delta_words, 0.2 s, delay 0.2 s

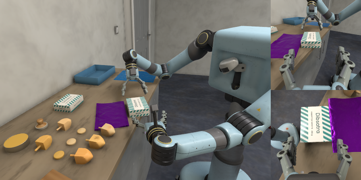R -16 413 820, 10 80 -59, -99 0 -17, 104. L 41 403 592, -12 15 98, 99 1 12, 104. Camera 1368, -1 42 91, 100 3 0

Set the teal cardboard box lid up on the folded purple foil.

R right 4 down 30 near 19 tipaway 0 L right 0
